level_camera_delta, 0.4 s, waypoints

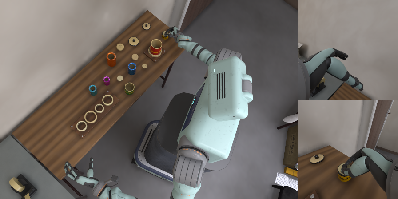R 252 1402 946, -63 74 24, 35 -1 94, 5, tips 14 28 104, 13 53 105, 5 38 53. L -177 1067 90, -34 28 89, 90 37 23, 81, tips 13 10 103, 18 -89 104, 3 -89 105. Base. Camera 1448, 9 94 32, 100 -10 0

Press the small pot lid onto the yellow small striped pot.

R498497501488500470505t500496500i500502500m500500501 L500500500 B500500500
